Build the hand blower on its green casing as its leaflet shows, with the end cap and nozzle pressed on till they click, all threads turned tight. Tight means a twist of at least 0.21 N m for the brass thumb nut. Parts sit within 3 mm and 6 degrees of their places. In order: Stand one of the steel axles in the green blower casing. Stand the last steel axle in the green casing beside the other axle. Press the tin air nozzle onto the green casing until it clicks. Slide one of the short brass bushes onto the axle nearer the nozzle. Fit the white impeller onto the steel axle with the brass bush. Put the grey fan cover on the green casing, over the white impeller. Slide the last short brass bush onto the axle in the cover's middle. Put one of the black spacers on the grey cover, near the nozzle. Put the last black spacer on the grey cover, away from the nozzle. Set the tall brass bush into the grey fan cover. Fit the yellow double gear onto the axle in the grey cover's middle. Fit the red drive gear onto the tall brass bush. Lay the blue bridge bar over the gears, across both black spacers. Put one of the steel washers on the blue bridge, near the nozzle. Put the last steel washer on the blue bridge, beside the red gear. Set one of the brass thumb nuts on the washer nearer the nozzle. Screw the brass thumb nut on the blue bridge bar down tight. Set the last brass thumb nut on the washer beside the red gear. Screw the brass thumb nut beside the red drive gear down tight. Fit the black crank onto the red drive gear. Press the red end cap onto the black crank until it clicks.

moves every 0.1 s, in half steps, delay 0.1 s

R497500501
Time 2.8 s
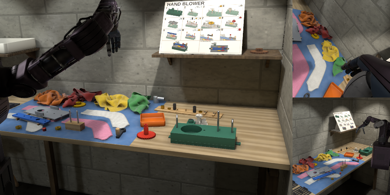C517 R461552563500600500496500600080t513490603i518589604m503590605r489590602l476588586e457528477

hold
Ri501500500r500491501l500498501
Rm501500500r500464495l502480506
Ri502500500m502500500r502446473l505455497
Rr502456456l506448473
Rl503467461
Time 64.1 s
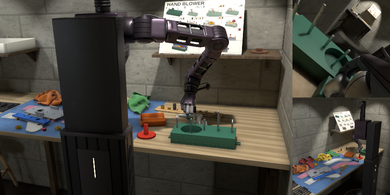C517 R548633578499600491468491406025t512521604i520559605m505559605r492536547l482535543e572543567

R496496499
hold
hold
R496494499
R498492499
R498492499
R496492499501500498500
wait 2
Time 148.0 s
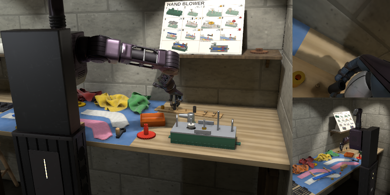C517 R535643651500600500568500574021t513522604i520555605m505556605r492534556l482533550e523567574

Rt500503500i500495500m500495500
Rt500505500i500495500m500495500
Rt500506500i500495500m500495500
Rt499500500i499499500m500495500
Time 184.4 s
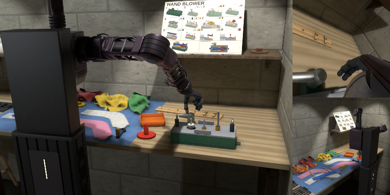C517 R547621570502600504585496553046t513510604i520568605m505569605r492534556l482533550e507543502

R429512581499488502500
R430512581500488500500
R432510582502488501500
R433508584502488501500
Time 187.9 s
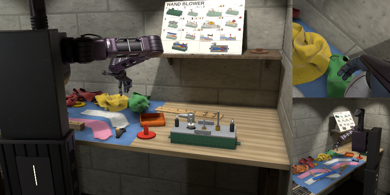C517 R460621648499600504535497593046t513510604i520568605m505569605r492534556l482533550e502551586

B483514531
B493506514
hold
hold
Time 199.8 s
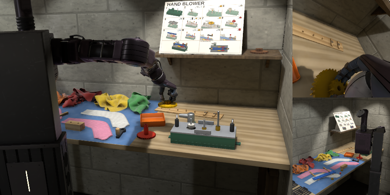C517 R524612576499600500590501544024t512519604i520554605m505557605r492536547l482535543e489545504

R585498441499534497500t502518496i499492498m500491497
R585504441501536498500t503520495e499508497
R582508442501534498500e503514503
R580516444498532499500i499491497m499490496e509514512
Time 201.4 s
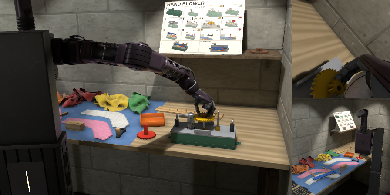C517 R559620552502600501600498495024t513519604i520554605m505557605r492536547l482535543e491549507

R503510499
R499510502
hold
hold
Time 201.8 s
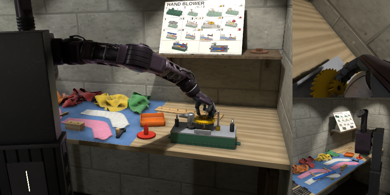C517 R560623551502600501600498495024t513519604i520554605m505557605r492536547l482535543e492550508

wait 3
R497498503
hold
R497498503
hold
hold
R497518503
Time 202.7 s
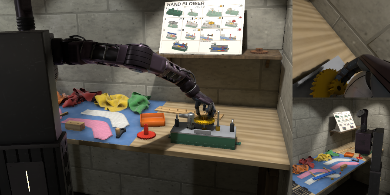C517 R560623552502600501600498495024t513519604i520554605m505557605r492536547l482535543e492550508

R497534503
R499536504
R499530504t501516496i499493498m500492497
R497516503t501515497
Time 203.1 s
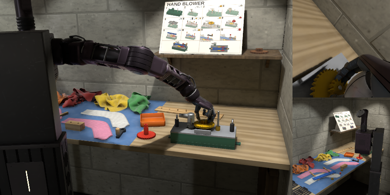C517 R560629552502600501600498495024t513519604i520554605m505557605r492536547l482535543e493553510

Rt501514497i499494498m500493497
Rt502515497m500492497
Rt502513497m500493497
Rt501510498i499495499m500494498
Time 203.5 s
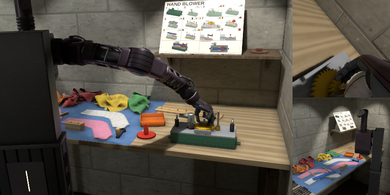C517 R560631552502600501600498495024t512519604i520554605m505558605r492536547l482535543e493554510

Rt500503500i500498500m500498500
Rt500499500i500501500m500501500
Rt500497500i500503500m500503500
Rt500495500i500505500m500505500
Rt500492500i500512500m500508500r500498502l500500502
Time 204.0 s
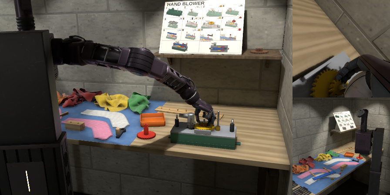C517 R560631552502600501600498495027t512517604i520555605m505559605r492536547l482535543e493554510

Rt501496500r500498505l500499503
Ri500506500m500503500r500500504l500498505
Rr500500503l500499503
Rr500500502l500500503
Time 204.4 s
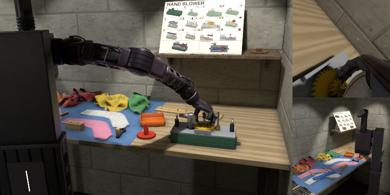C517 R559631552502600501600498495043t513511604i520567605m505567605r492534551l482534546e493554510

hold
Rr500500502
hold
Rr500500502l501500501
hold
R499496502
R499478502l500499501
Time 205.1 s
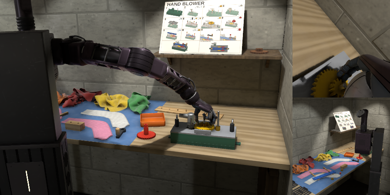C517 R559631552502600501600498495042t513512604i520567605m505566605r492534555l482533549e493554510

R495458502500498500500
R485452505500492500500t500506500i500497500m500497500l500499500
R476456508500484500500t500503500
R455464518500474500500t500508499i499496499m500496499l500500499
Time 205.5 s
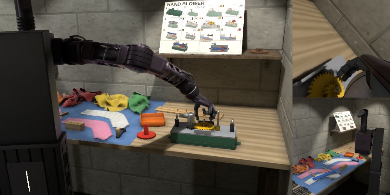C517 R559624552502600501600498497041t513513604i520566605m505566605r492534555l482533550e492550508

R434470529500468500500t500501500i500499500m501500500e479480469
R421478537499464502500t500499500m501500500l500501500e477486468
R413486541499464502500
R410496544499464502500
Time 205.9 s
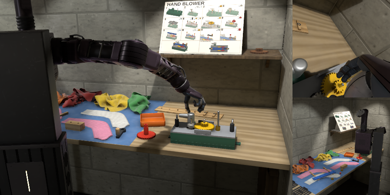C517 R546617558502600501598498520034t513517604i520564605m505564605r492534555l482533550e487546501

R407502545499464502500
R408508543499464502500
R409514540500464500500
R412520532502464501500
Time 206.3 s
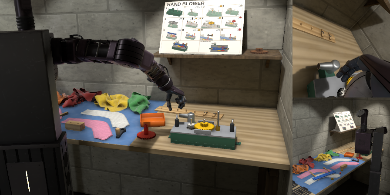C517 R527617567501600500589499545036t513515604i520564605m506564605r492534555l482533550e485544498

R414524526501464503500
R421528518499464502500e498514495
R430530511499466502500
R439532499499466502500e500496500
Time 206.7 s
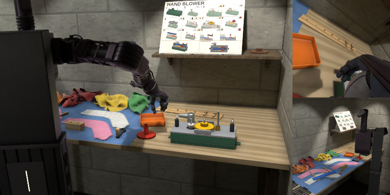C517 R509622572501600501574499568036t513515604i520564605m506564605r492534555l482533550e484547496

R446530489499464502500e501482503
R454524486499466502500e499484502
R465518485500470500500
R482510491500482500500
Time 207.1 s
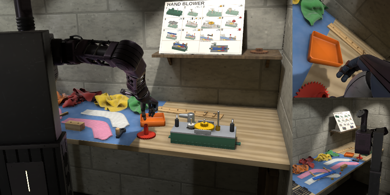C517 R497629571500600500554500584036t513515604i520564605m506564605r492534555l482533550e483546496

R492504497
hold
hold
hold
hold
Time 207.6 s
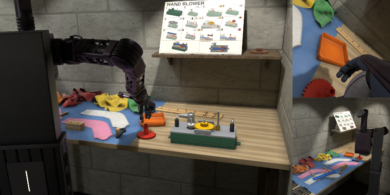C517 R495630569500600500547500588036t513515604i520564605m506564605r492534555l482533550e483545495

R500518500498500499500
R503536499
R502540501
R499536502
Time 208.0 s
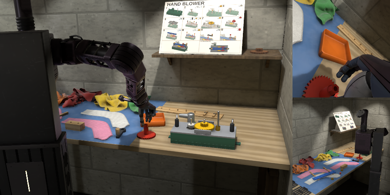C517 R495635569500600500547500588036t513515604i520564605m506564605r492534555l482533550e483548496

R497528501
R497520501
hold
hold
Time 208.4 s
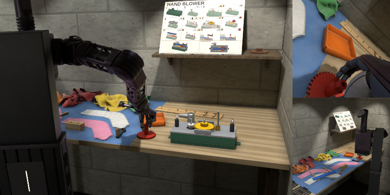C517 R495641569500600500547500588036t513515604i520564605m506564605r492534555l482533550e483554496

hold
Rt500505500i500494500m500495500
R497500501
Ri500494500
Rt500504500i500494500m500495500
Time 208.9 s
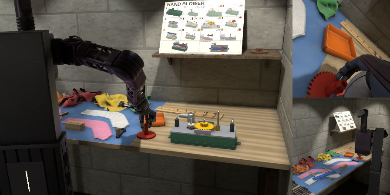C517 R495641569500600500547500588027t513519604i520559606m506559605r492534555l482533550e483554496

Ri500494500
Rt500503500i500494500m500496500
Rt500504500i500494500m500495500
Ri500494499
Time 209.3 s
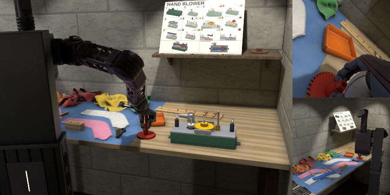C517 R495641569500600500547500588019t513522604i520553606m506555605r492534555l482533550e483555496

Rt500499500i500499499m500495500
Rm500495500
Rt500509498i499495499m499498499
Rt501518495i498491497m499496497r500500498l500500498
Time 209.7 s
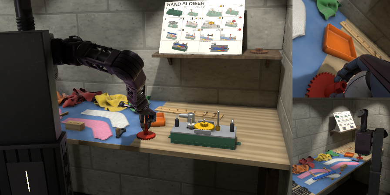C517 R495641569500600500547500588017t513520605i520551605m506550606r492534555l482533550e483555496

Rt501515496i499493498m499498498l501500498
Rt502515496i498492498m500495498r500500498
Ri498491497r500500498l501500498
Ri498490497r500500498
Rr500500498l500500498
Rr500500498l500500498
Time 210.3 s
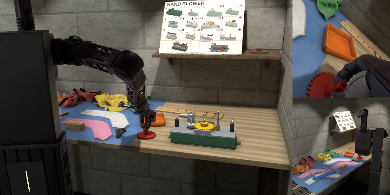C517 R495641569500600500547500588014t512523604i521550606m505551605r492534551l483533546e483555496

hold
Rt503515496r500500498l500500498
hold
Rt503516495m499494497r500500498l500501498
Ri498490496r500501498
R501488503500502500500t503517495
R504466501500508500500i497489496l500501499
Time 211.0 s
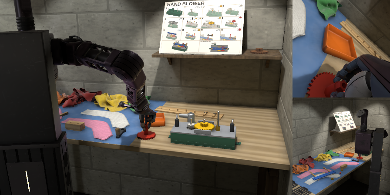C517 R495641569500600500547500588014t512524604i521550606m505551605r492534548l482534543e483555496

R515442501500518500500r499501499
R532424501500528500500t502518494
R549416501500534500500t502519494i498488495m501493497
R560416498498538499500t502520493i498487495r500501500
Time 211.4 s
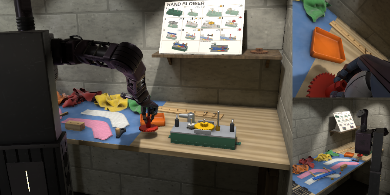C517 R499629569500600500558500582013t513524604i520550606m504551605r491536547l482535542e482546495

R569420497498538499500
R575426493501538498500
R581434489501538498500e498458510
R587440482501538498500e503466516
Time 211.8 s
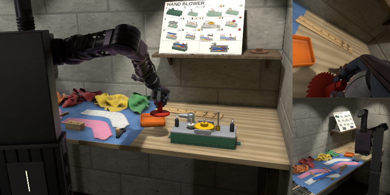C517 R514612567499600500578501562013t513524604i521549606m506551605r492536547l482535542e482532497

R590448479501538498500e507468522
R591456477498538499500e511478523
R594462474498538499500e516486527
R593470472501538498500
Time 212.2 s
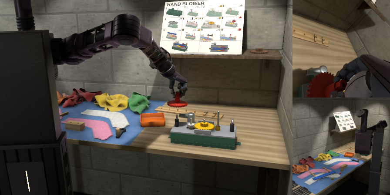C517 R534601563499600500593501537013t513524604i521549606m506551605r492536547l482535542e483525501

R595480466501538498500
R595492462499538497500
R593504461499538497500
R588516462499536497500
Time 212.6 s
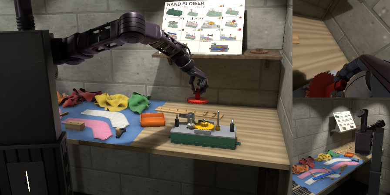C517 R555596555499600500600501509013t513524604i521549606m506551605r492536547l482535542e488525508

R574526467499532497500
R550530478499524497500
R527524489499514497500
R510512495496506499500
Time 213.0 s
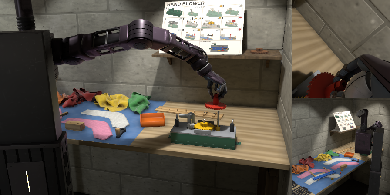C517 R572601548499600501599501486013t513524604i521549606m506551605r492536547l482535542e495531517

Rt501519493i496486494
R496500501499500497500
hold
hold
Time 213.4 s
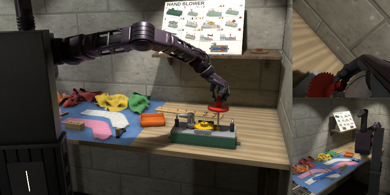C517 R573603547500600500599500483013t513524604i521549605m506551605r492536547l482535542e496533518

hold
R496502505499492497500
R495506507499486496500
R497508503499488497500
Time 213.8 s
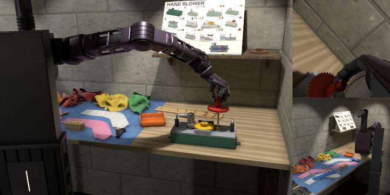C517 R573603547501600499599499485013t513524604i520549605m506551605r492536547l482535542e495533518

R500508500
R500510500
R497510501
hold
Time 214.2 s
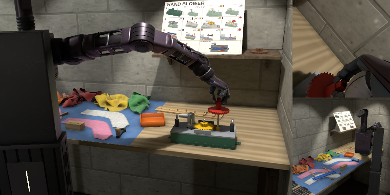C517 R574606547502600499600498491013t512524604i520549605m506551605r492536547l482535542e496534518

R497500503
hold
hold
R497522501
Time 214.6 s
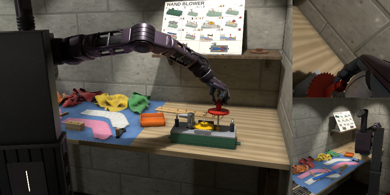C517 R573607547502600499600498491013t512524604i520549605m506551605r492536547l482535542e496534518

R497548501
R497556503
R497552503
R497542503500498500500
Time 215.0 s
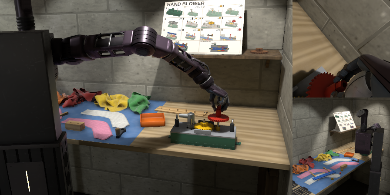C517 R574615547502600499600498491013t512524604i520549605m506551605r492536547l482535542e497538521

R497532501t504520494
R497516501
hold
hold
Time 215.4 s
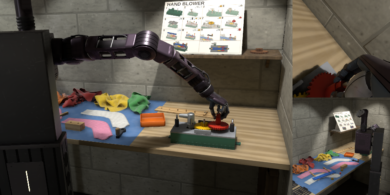C517 R574622547502600499600498491013t513524604i520549605m506551605r492536547l482535542e499541523

R497500503t501510497i498493497m500496498
Rt499500500i500499500m500499500
Rt500498500i500502500m500502500
Rt500496500i500504500m500505500
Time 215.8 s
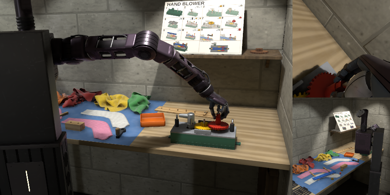C517 R574622547502600499600498491015t513523604i520550605m506551605r492536547l482535542e499541523

Rt500495500i500508500m500507500r500500501l500499501
Ri500509500m500507500r500500503l500499503
Rt501500500i500505500m500504500r500499503l500498505
Rt500502500m500501500r500498506
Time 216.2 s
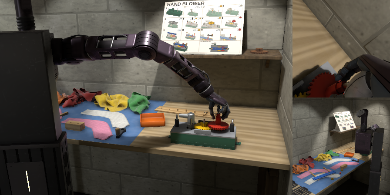C517 R574623547502600499600498491027t512518605i520557606m506558605r492536548l482534543e499541524

hold
Rr500500503l501500501
Rr500500502l501500501
Rl500500501
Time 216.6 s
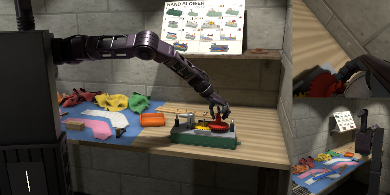C517 R574623547502600499600498491026t512520605i520559605m506559605r492535554l482533548e499541524

Rl500500501
R496486501r500499501l500500501
R496462501l500500501
R495450502t500488500i500512500m500512500l500500501
R494454504t500484500i500516500m500516500
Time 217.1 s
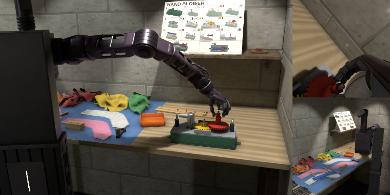C517 R573617547502600499600498491027t512520605i520559605m506559605r492534556l482533549e498539522

R483466517500496500500
R464480534500492500500
R446488551500488500500e491488484
R429494566500486500500e491492484
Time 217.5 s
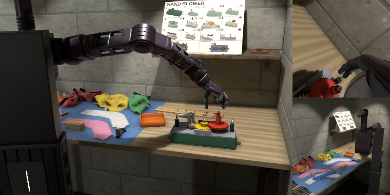C517 R570611551502600499600498494057t512505605i520574605m506574605r492533556l482533550e496535519

R419496571500486500500
R415500570500486500500
R415504570500486500500
R412506568501486503500
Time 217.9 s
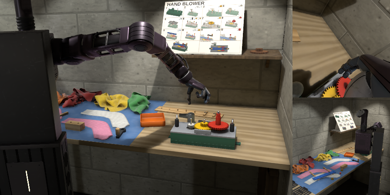C517 R551611567503600499600497506058t512504605i520575605m506574605r492533556l482533550e495533516

R412506566501486503500
R411506564500488500500
R411506564500490500500
R414504563499492502500
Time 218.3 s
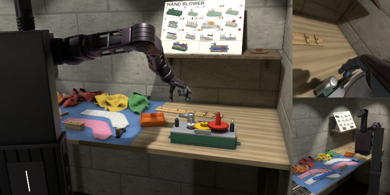C517 R533612581503600500599497515058t512504605i520575605m506574605r492533556l482533550e496534519

R427504555499494502500
R445504542
R465504528500498500500
R483502513
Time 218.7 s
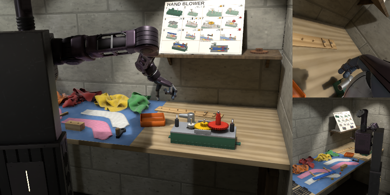C517 R519613591503600500598497519058t512504605i520575605m506574605r492533556l482533550e499537526

hold
hold
hold
B495505505
B486513513
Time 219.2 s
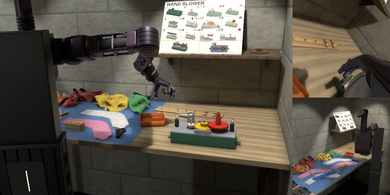C517 R518613592503600500598497519058t512504605i520575605m506574605r492533556l482533550e500537528

B477522522
B469530529
B462536535
B457540540
